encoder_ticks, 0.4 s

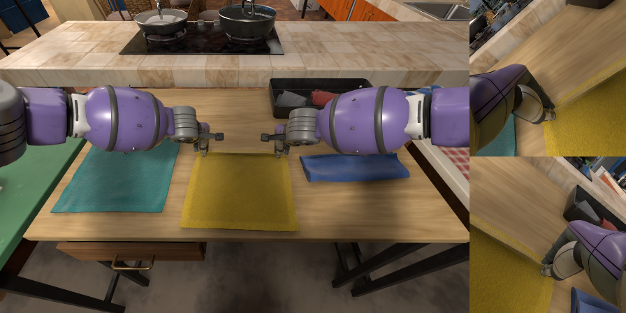R joints 114 32 -121 86 -135 46 -94, 612 -138 818, 0 0 -100, 100 -4 0, 0, tips 13 39 125, 18 54 126, 4 52 126, -13 47 121. L joints 112 27 -117 82 47 -46 82, 621 97 817, 0 0 -100, -100 3 0, 0, tips 14 -37 125, 18 -53 126, 5 -51 126, -13 -47 122. Torso joints 426. Base. Head 0 49. Camera 166 0 1305, 66 0 -75, 0 -100 0
3348,2407,677,3030,515,2567,978,0,13,39,125,18,54,126,4,52,126,-13,47,121,3323,2351,712,2982,2579,1530,2978,0,14,-37,125,18,-53,126,5,-51,126,-13,-47,122,426,0,0,2048,2049,2602

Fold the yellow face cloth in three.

3354,2417,679,3059,484,2593,1004,0,18,64,115,20,38,120,5,45,122,-13,48,121,3330,2363,715,3016,2546,1508,3001,0,17,-64,114,19,-36,119,5,-45,122,-13,-47,122,426,0,0,2048,2050,2602
